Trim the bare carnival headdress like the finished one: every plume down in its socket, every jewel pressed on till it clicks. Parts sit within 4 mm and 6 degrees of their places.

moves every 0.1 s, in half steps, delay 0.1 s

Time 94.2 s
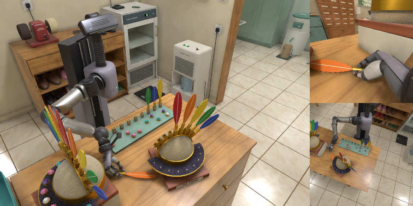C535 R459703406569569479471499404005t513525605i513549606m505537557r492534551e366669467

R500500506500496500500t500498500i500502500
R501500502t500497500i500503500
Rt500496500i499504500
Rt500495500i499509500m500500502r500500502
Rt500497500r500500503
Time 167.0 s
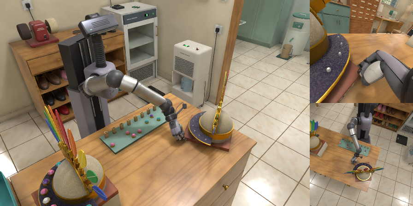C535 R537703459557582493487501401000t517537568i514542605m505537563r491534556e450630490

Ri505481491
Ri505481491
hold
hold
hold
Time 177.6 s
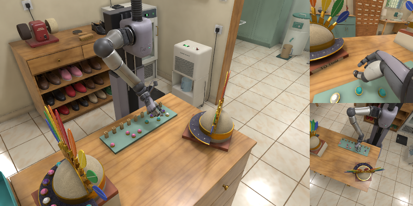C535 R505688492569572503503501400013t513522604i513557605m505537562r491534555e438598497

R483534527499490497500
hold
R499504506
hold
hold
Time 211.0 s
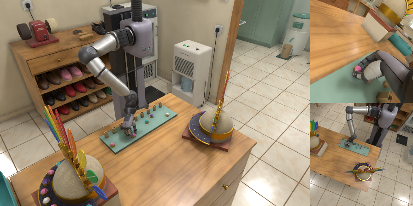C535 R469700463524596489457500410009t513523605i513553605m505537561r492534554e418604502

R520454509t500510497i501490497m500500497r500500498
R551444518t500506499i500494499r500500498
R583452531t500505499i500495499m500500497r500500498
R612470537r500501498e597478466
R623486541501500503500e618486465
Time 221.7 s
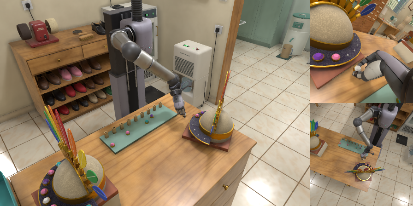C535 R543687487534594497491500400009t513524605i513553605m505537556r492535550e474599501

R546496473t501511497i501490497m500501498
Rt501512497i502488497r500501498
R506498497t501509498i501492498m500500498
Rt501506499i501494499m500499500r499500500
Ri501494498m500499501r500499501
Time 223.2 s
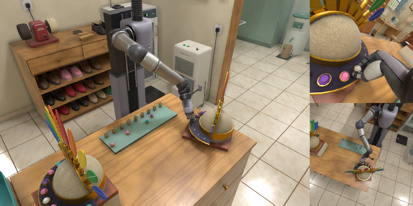C535 R551689482534594497491500400012t513521605i513555605m505537556r491535549e478602503

Rt500496500i500504500
Rt500498500i500503500m500500502r500499502
Rm500500504r500499504
Rm500500505r500499504
Rr500500504
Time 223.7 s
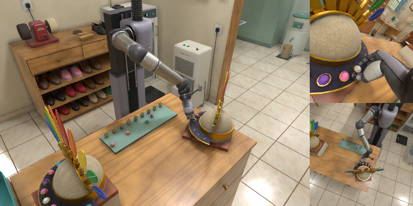C535 R551689482534594497491500400017t513518605i513559605m505537559r491534552e478602503

R501490503
R500474504m500500501r500500502
R501466514m500500501
R502470535
R502482539
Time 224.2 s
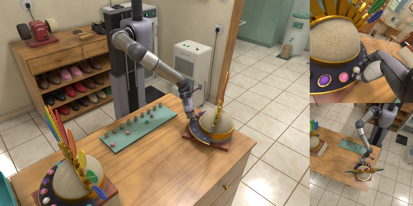C535 R551685483534594497491500400017t513518605i513559605m506537562r491534555e477600503

R501494532
R500508516
R502518505
R501528503
R501534503
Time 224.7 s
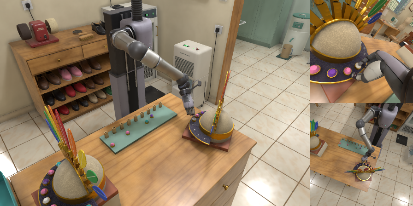C535 R551685487534594496491499400017t513518605i513559605m506537562r491534556e479600503

R500536504
R501534503i499502501
Ri499503501
hold
Ri498504502
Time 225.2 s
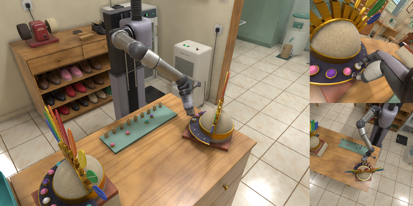C535 R551685487535593494490497401016t513518605i513557604m506537562r491534556e479600504

R502532505i498505502
R502528505
R502504505i498506502
R494480503507500504500i498506502
R461470493505510503500
R421468483503522499500
R387486478501530498500i501498499e422482472
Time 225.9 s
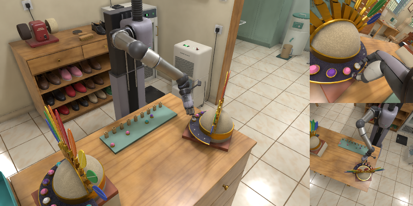C535 R548683486534594495488499401019t513518605i512563606m506537562r491534556e475596502

R374508478501534498500i501497499
R370522476502536501500i501497499
R371524474500536500500
R368520475500536500500
R368518475499536502500
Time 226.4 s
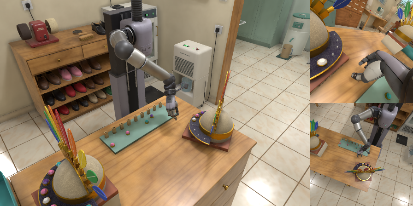C535 R521685481533594488464500407017t513518605i513560605m506537562r491534556e458596497

R366518474499538502500
R369518473499538502500e412516496
R368520475500538500500
R369518473500538500500
R368520475500538500500
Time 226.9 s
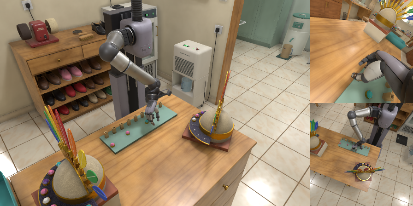C535 R493689474528594479440500420017t513518605i513560605m506537562r491534556e438598496

R373518475499538502500
R385518477501534503500
R399516480501530503500
R418514484500524500500
R434512488500520500500
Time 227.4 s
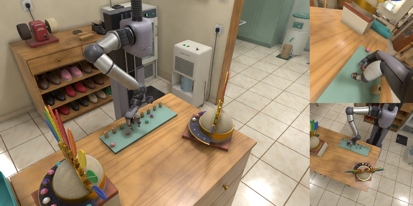C535 R468693469521594474422500437017t513518605i513560605m506537562r491534556e423601500

R459506492
R481502497
hold
hold
R501510503
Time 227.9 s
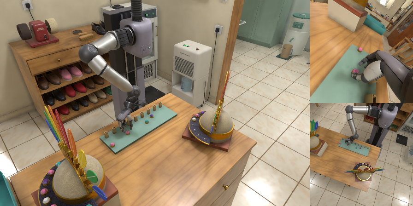C535 R461694468520594472418500443017t513518605i513560605m506537562r491534556e419602501

R501522503
R500530504
R502530505
R502520505
hold
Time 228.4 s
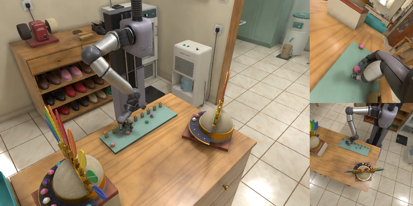C535 R461699468520594472418500443017t513518605i513560605m506537562r491534556e423603500

hold
Rt500505500i500496500
Rt500506500i500495500
Ri500495500
Rt499506499i500495500
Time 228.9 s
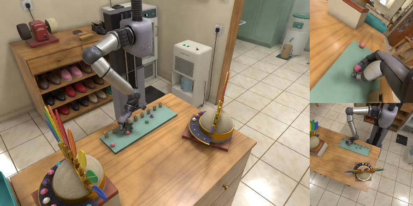C535 R461699468520594472418500443012t513522605i513555605m506537562r491534556e423603500

Rt499507499i500495500
Rt499503499i500499499
Rt500506498i501495498r500500499
Rt501510497i502491497m500500497r500500497
R502496501t501513497i502489497
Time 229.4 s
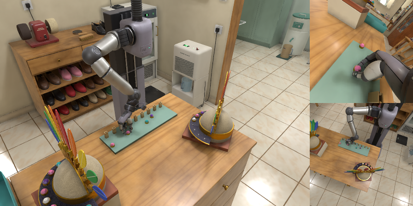C535 R461700468520594472418500443009t513524604i513554605m506537561r491534554e423603500

R509474500
R524452502t500508498i500493498m500500497r500500498
R561444505t500504499i500495499r500500498
R598454507m500500497r500500498e569482480
R627474509499500502500r500501498
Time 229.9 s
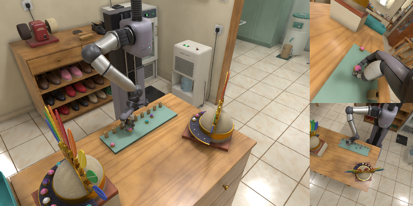C535 R469692469520594472418500443009t513524605i513554605m506537557r491534551e427600499

R639488511
R643494513
R642492514
R642488514t501506498i501493498
R641486512t501506499i501494499
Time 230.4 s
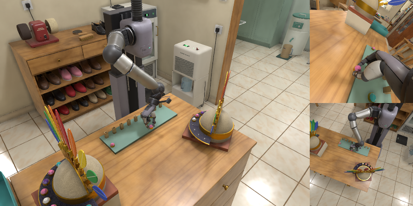C535 R498690470519594472418499443009t513524604i513554605m506537556r491535550e454601496

R641484512t501507498i501493498
R642484510t501508498i501492498m500500499r500500499
R641484512t501509498i501491497m500501498r500501498
R639486511t501510498i501490497
R629488510t501512497i502489496
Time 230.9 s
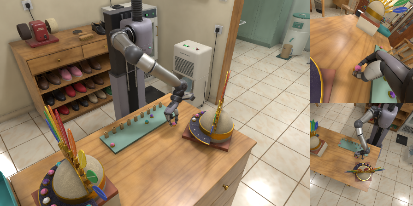C535 R528687472519594472418499443009t513524605i513553605m506538554r491536548e478605503

R615492509m500500499r500500499
R594494507499500497500
R574496505
R546496504
R521498502
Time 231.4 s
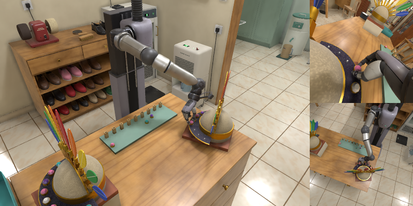C535 R548686473519594472418500443009t513524605i513553605m506538553r491536547e493612513

Rt501510498i501491498
Rt501506499i500495499
Rt501505499i500496499m500500501r500500501
Ri501495499m500499502r500500502
Rr500499502
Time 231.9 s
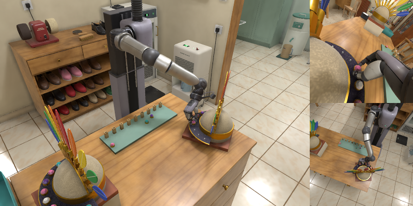C535 R549686473520594472418500443009t514524605i513554605m506537554r491536548e494612514

Rm500500502
R498496504
hold
hold
hold
